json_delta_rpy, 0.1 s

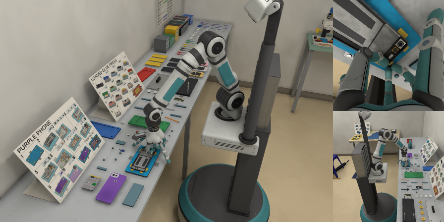R 388 286 12, -1 -5 -100, -30 -95 5, 13, tips 0 -13 129, 109 -35 133, 9 13 133, -9 13 133, -112 -36 130. Base. Camera 19 1341 1033, 23 -79 -57, -96 -29 1

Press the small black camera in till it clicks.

{"arm": {"position": {"x": -0.1, "y": 0.2, "z": -2.1}, "grip": 0.09}}
